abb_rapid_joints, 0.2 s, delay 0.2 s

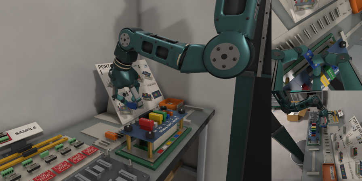R joints 58 -3 112 -5 -74 140, 188 -331 136, -41 -27 -87, -84 49 24, 27, tips 0 -31 152, -1 0 139, -29 16 152. Torso joints 813. Base. Camera 415 270 320, -35 -91 -22, -93 37 -3
MoveAbsJ [58.4,-3.4,111.9,-5.1,-74.2,139.6], vmax, fine, tool0;
g_MoveTo 26.8;
Set_thumb [0.0,-31.3,151.9];
Set_index [-0.7,-0.4,139.4];
Set_middle [-28.6,16.5,152.0];
Set_torso [812.7];
Set_base [0.0,0.0,0.0];

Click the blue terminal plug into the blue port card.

MoveAbsJ [70.1,-14.4,126.8,1.2,-78.1,128.6], vmax, fine, tool0;
g_MoveTo 11.4;
Set_thumb [0.0,-4.1,139.9];
Set_index [-1.1,-0.1,139.4];
Set_middle [5.5,-3.0,132.8];
